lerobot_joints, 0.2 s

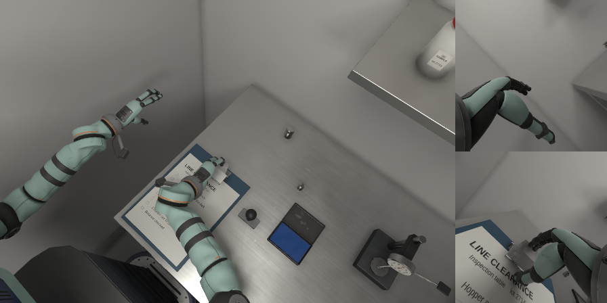R joints 55 15 -78 78 19 -84 118, 532 24 928, 38 0 -92, 92 -1 38, 57, tips 12 5 104, 18 74 106, 4 75 105. L joints 5 13 -1 103 10 -29 19, 541 273 1006, 71 -1 -71, -71 0 -71, 81, tips 13 10 103, 18 -89 104, 3 -90 105. Torso joints 380. Camera 297 -189 1767, 34 24 -91, 65 -76 5
{"right_j1.pos": 55.3, "right_j2.pos": 14.8, "right_j3.pos": -77.9, "right_j4.pos": 77.5, "right_j5.pos": 19.0, "right_j6.pos": -83.8, "right_j7.pos": 118.3, "right_grip.pos": 70, "right_thumb_x.pos": 12.3, "right_thumb_y.pos": 5.1, "right_thumb_z.pos": 104.4, "right_index_x.pos": 17.7, "right_index_y.pos": 74.3, "right_index_z.pos": 105.5, "right_middle_x.pos": 3.5, "right_middle_y.pos": 74.5, "right_middle_z.pos": 105.3, "left_j1.pos": 4.8, "left_j2.pos": 13.1, "left_j3.pos": -0.9, "left_j4.pos": 103.3, "left_j5.pos": 9.5, "left_j6.pos": -28.9, "left_j7.pos": 18.7, "left_grip.pos": 100, "left_thumb_x.pos": 12.8, "left_thumb_y.pos": 10.3, "left_thumb_z.pos": 103.3, "left_index_x.pos": 17.8, "left_index_y.pos": -89.1, "left_index_z.pos": 104.2, "left_middle_x.pos": 3.5, "left_middle_y.pos": -89.6, "left_middle_z.pos": 105.2, "t1.pos": 380.3}

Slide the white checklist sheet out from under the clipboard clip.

{"right_j1.pos": 57.1, "right_j2.pos": 14.5, "right_j3.pos": -75.8, "right_j4.pos": 75.5, "right_j5.pos": 26.3, "right_j6.pos": -82.1, "right_j7.pos": 112.9, "right_grip.pos": 73, "right_thumb_x.pos": 12.5, "right_thumb_y.pos": 2.5, "right_thumb_z.pos": 104.4, "right_index_x.pos": 17.7, "right_index_y.pos": 74.2, "right_index_z.pos": 105.5, "right_middle_x.pos": 3.5, "right_middle_y.pos": 74.5, "right_middle_z.pos": 105.3, "left_j1.pos": 4.8, "left_j2.pos": 13.1, "left_j3.pos": -0.9, "left_j4.pos": 103.5, "left_j5.pos": 9.5, "left_j6.pos": -28.9, "left_j7.pos": 18.8, "left_grip.pos": 100, "left_thumb_x.pos": 12.8, "left_thumb_y.pos": 10.3, "left_thumb_z.pos": 103.3, "left_index_x.pos": 17.8, "left_index_y.pos": -89.0, "left_index_z.pos": 104.3, "left_middle_x.pos": 3.5, "left_middle_y.pos": -89.5, "left_middle_z.pos": 105.2, "t1.pos": 380.3}
